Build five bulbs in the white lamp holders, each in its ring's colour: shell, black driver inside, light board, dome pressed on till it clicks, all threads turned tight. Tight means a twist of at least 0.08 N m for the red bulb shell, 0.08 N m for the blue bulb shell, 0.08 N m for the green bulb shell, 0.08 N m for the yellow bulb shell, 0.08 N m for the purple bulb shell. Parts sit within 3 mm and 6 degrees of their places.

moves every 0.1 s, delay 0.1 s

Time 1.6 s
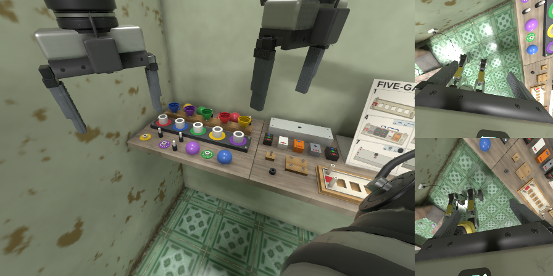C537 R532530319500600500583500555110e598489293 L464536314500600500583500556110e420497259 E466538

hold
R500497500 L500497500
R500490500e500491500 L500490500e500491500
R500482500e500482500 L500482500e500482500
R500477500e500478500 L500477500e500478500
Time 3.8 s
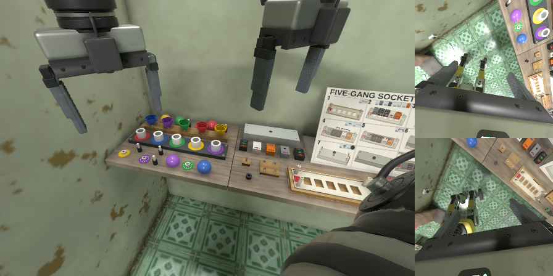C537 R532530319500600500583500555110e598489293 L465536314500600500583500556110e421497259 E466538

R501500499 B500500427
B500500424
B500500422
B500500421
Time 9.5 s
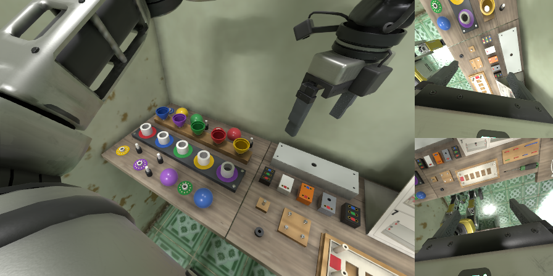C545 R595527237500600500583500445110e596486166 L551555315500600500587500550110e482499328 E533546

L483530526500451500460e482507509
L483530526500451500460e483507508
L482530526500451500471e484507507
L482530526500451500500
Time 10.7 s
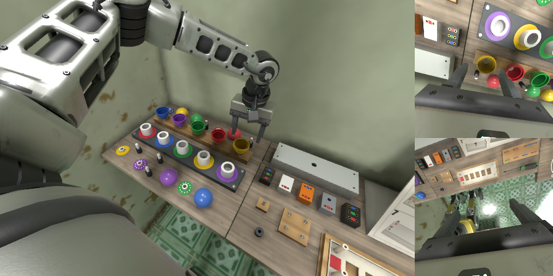C545 R595527237500600500583500445110e596486166 L531596347500600499408500540069e466511336 E533546

L497515503500484500500
L499507501500493500500
hold
hold
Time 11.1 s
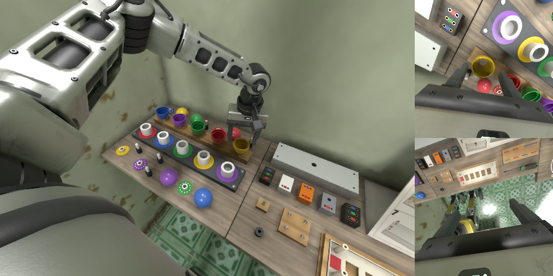C545 R595527237500600500583500445110e596486166 L529602348500600500402500518069e466514337 E533546

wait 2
L501505500
L501511500e502511502
L501515500e501513502
L500513500e501512502
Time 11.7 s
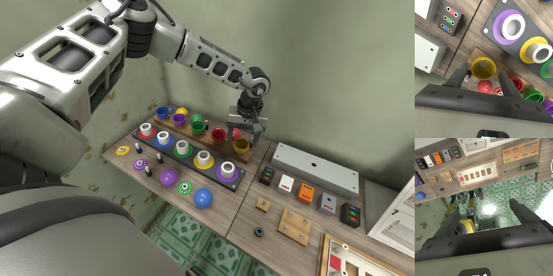C545 R595527237500600500583500445110e596486166 L530605348500600500402500519069e466516337 E533546

L500509500e500507501
L500506500e500503500
Le501502500
hold
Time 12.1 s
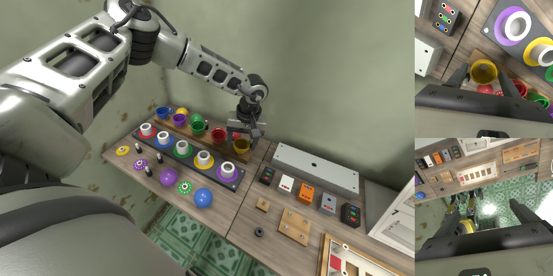C545 R595527237500600500583500445110e596486166 L530609348500600500402500519069e467520338 E533546

hold
L500500500500500500483
hold
hold
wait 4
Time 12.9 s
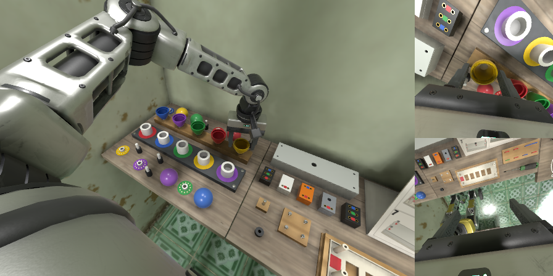C545 R595527237500600500583500445110e596486166 L530609348500600500402500519055e467520338 E533546

hold
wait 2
L500489500
L499476500500498500500
L494464498500486500500
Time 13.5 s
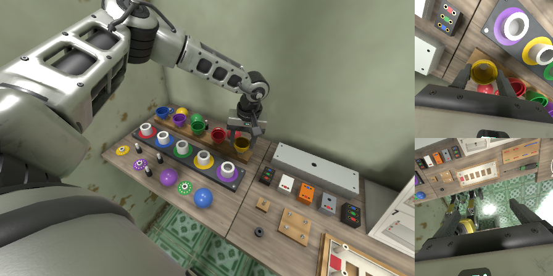C545 R595527237500600500583500445110e595486166 L530605348500600500402500519055e466519338 E533546

L486460496500472500500
L473468493500461500500
L461481489500455501500e458487497
L454494486499453501500e452499497
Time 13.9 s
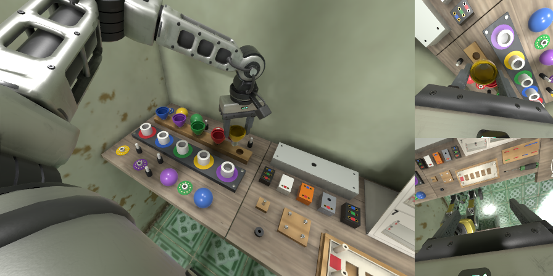C545 R595527237500600500583500445110e595486166 L521591346500600500404500473055e457509337 E533546

L453502486499453500500e450509496
L458506488500457500500e456510494
L466508490500464501500e465513494
L478508493500476501500e477514496
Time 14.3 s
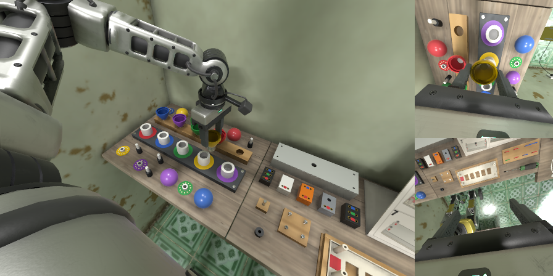C545 R595527237500600500583500445110e596486166 L502592341501600500440501420055e436511335 E533546

L488508497500486500500
L495505499
hold
L500500500499500501500
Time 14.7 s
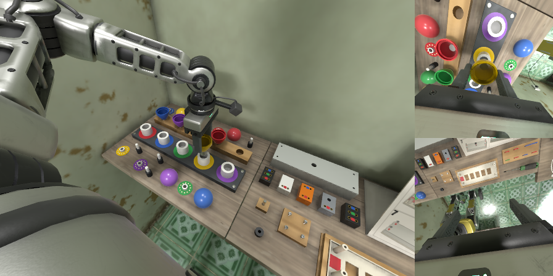C545 R595527237500600500583500445110e596486166 L497594339501600500456500410055e429516333 E533546

hold
L500500500500500500500
hold
hold
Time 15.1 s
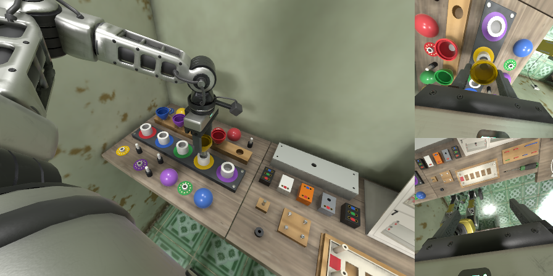C545 R595527237500600500583500445110e596486166 L497595339500600500456500410055e430516334 E533546

hold
L500505500
L500510501
L500512501
L500511500
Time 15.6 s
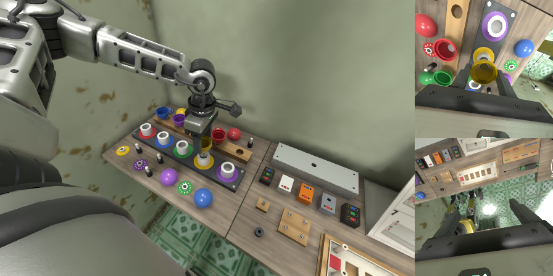C545 R595527237500600500583500445110e596486166 L497597339500600500456500410055e430516334 E533546

L500507500
L500504500
hold
hold
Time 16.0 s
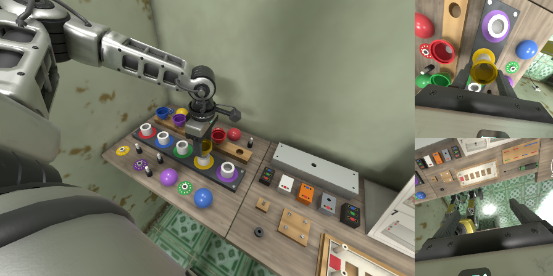C545 R595527237500600500583500445110e596486166 L497600339500600500456500410055e431518334 E533546

L500502501500525500496
L500503501500550500500
L500503501500559500500e500499500
L500503501500559500500
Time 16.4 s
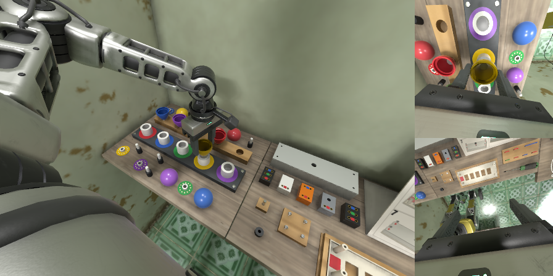C545 R595527237500600500583500445110e596486166 L498600339500600500420500440055e431518335 E533546

L500503501500560500500
L500503501500560499500e499501500
L500503501500560499500
L500503501500560500500
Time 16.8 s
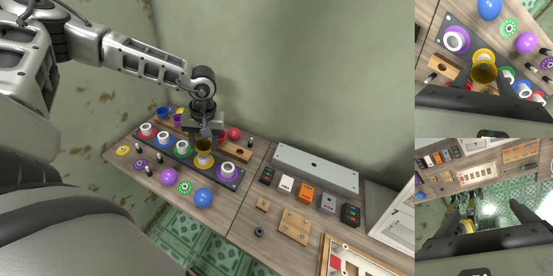C545 R595527237500600500583500445110e596486166 L498600339500600500403500524055e431518335 E533546

L500503501500560499500e500501500
L500503501500560499500
L500502501500560500500
L500502501500560500500
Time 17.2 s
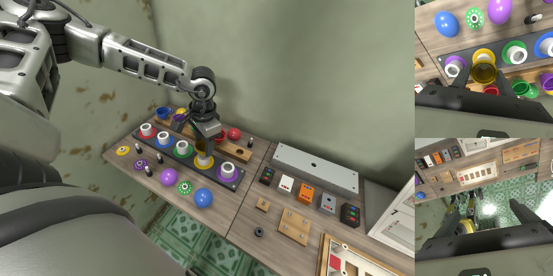C545 R595527237500600500583500445110e596486166 L498600339500600500458500591055e431518335 E533546

L500502501500560500500e500499500
L500502501500560500500
L500502500500560500500
L500502500500560500500e500501500
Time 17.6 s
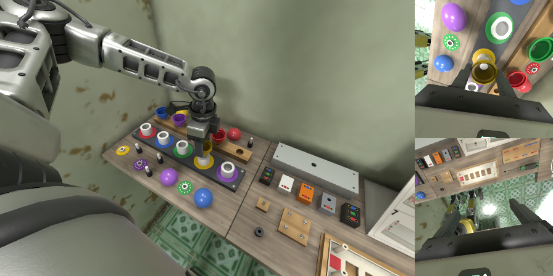C545 R595527237500600500583500445110e596486166 L498600339500600500544500590055e431518335 E533546

L500502500499560500500
L500502500499560500500
L500502500500560500500e500499500
L500503500500560500500
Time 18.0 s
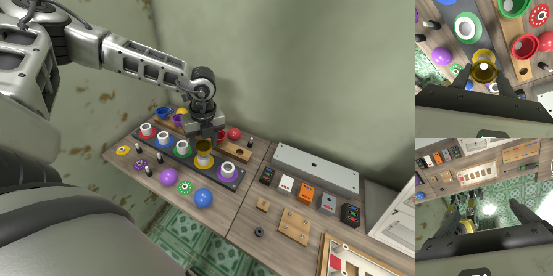C545 R595527237500600500583500445110e596486166 L498600339500600500598500522055e431519335 E533546

L500502500500560500500
L500502500500560500500e499499500
L500502500500560500500
L500503501500552500510
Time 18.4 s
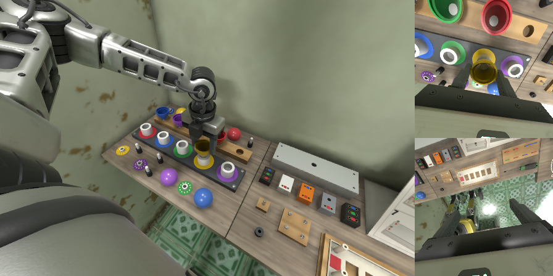C545 R595527237500600500583500445110e596486166 L498600339500600500578500438055e431519334 E533546

L500502501500510500508
L500501500500466500500e501499500
L500500500500445500500
L500500500500441500500
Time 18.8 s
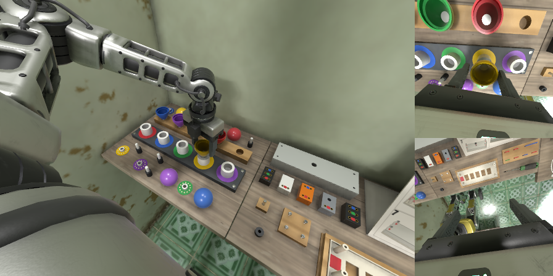C545 R595527237500600500583500445110e596486166 L497601339500600500581500441063e431519334 E533546

L500500500500440500500e500499500
L500500500500441500500
L500500500500441500500
L500500500500440500500e500499500
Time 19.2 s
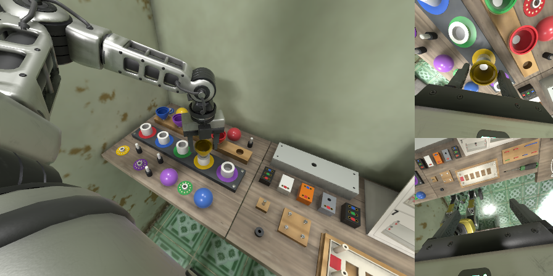C545 R595527237500600500583500445110e595486166 L498601339500600500597500526063e431519335 E533546

L500500500500440500500
L500500500500441500500
L500500500500441500500e500499500
L500500500500441500500
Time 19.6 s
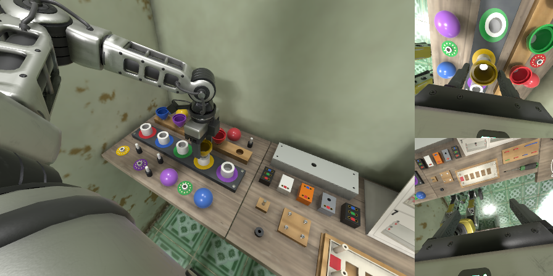C545 R595527237500600500583500445110e596486166 L497601339500600500540500592063e431519335 E533546

L500500500500441500500
L500500500500440500500e501499500
L500500500500440500500
L500500500500441500500
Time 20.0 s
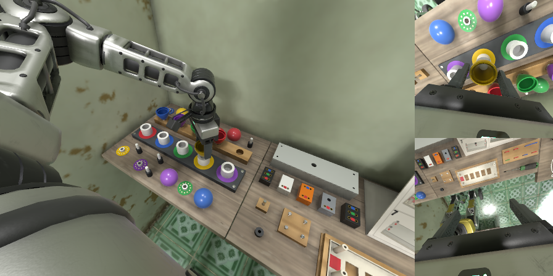C545 R595527237500600500583500445110e596486166 L498601339500600500454500589063e431519334 E533546

L500500500500441500500e501499500
L500500500500441500500
L500500500500441500500
L500500500500440501500e500498500
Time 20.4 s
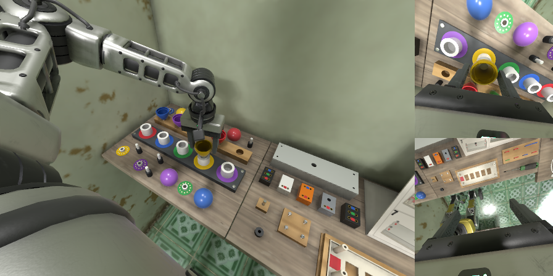C545 R595527237500600500583500445110e596486166 L497601339500600500402500520063e431519334 E533546

L500500500500440501500
L500500500500449500488
L500500500500490500500
L500500500500534500500e500497500
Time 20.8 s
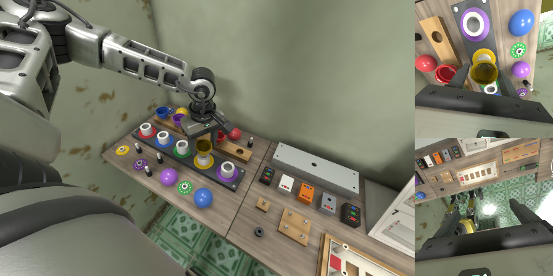C545 R595527237500600500583500445110e595486166 L497601339500600500415500447054e431518334 E533546

L500500500500556500500
L500500500500560500500
L500500500500560500500e500500500
L500500500500559500500
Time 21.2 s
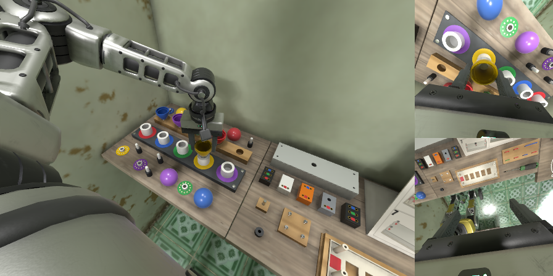C545 R595527237500600500583500445110e596486166 L498601339500600500403500525054e431519334 E533546

L500500500500559500500
L500500500500559500500e500499500
L499500500500559500500
L499500500500560500500
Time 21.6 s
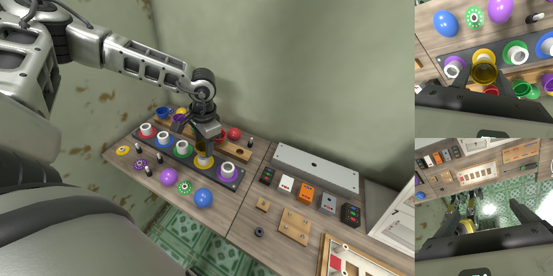C545 R595527237500600500583500445110e596486166 L498601339500600500458500591054e431518335 E533546

L499500500500560500500e500500500
L499500501500559500500
L499500501500559500500
L499500501500559500500e501500500
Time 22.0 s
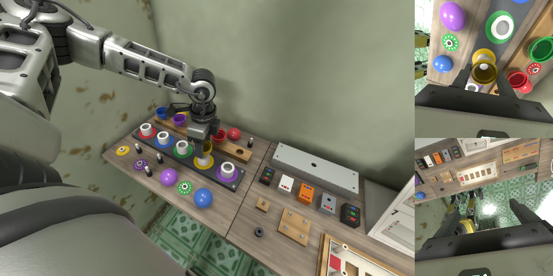C545 R595527237500600500583500445110e595486166 L498601339500600500545500589054e431519335 E533546

L499500501500559500500
L499500501500560500500
L500500501500560500500e501499500
L500500501500559500500
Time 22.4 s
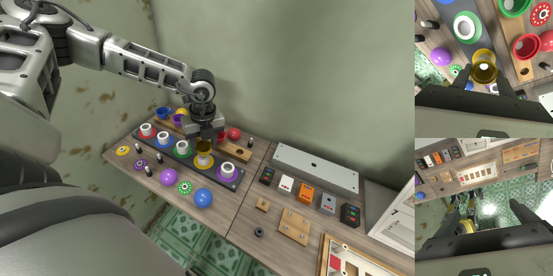C545 R595527237500600500583500445110e596486166 L497601339500600500598500521054e431519335 E533546

L500500501500559500500
L500500501500559500500e500499500
L500500501500559500500
L500500501500555500500
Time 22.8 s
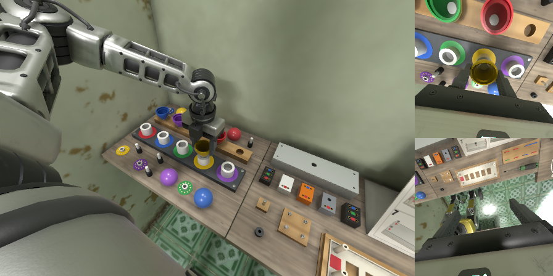C545 R595527237500600500583500445110e596486166 L497601339500600500578500437054e431519335 E533546

L500500501500535499500
L500500501500513500500
L501500501500502500500
hold
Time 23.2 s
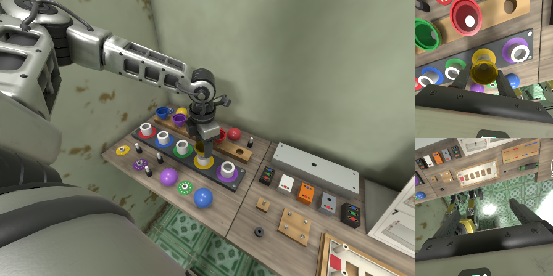C545 R595527237500600500583500445110e596486166 L497601339500600500545500411054e431519335 E533546

L501500501500495500510
L500500501500475500508e501497500
L500500500500453500500
L500500500500442500500
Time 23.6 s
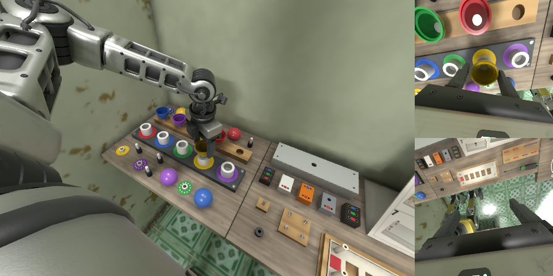C545 R595527237500600500583500445110e595486166 L497601340500600500566500425062e431519335 E533546

L500501499500441500500e500499500
L500500500500441500500
L500499500500441500500
L500500500500440500500e501500500
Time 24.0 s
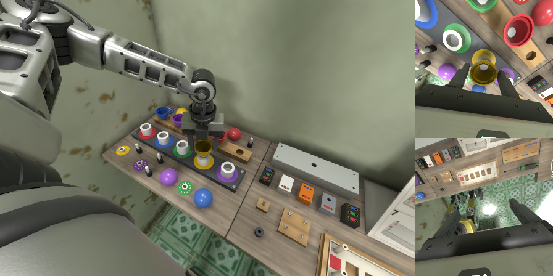C545 R595527237500600500583500445110e596486166 L497602340500600500600500504062e431519335 E533546

L500500500500440500500
L500500500500441500500
L500501499500441500500e500499500
L500500500500440500500
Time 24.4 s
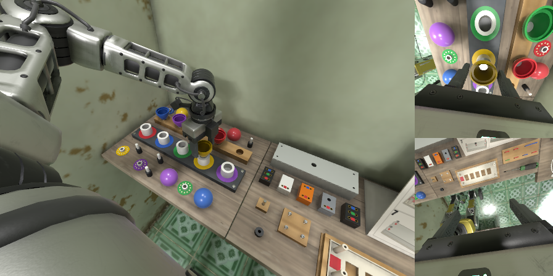C545 R595527237500600500583500445110e596486166 L497602340500600500560500580062e431519335 E533546

L500499500500440500500
L500500500500441501500e500498500
L500500500500441501500
L500500500500441500500
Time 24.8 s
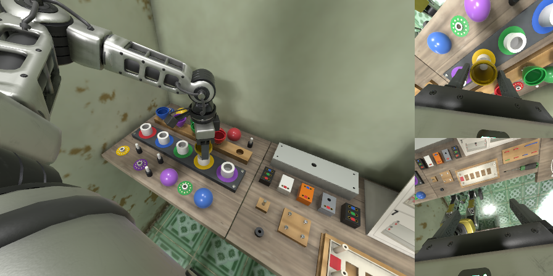C545 R595527237500600500583500445110e596486166 L498601339500600500475500597062e431519335 E533546

L500500500500441500500
L500500500500440500500e501498500
L500500500500440500500
L500500500500441500500
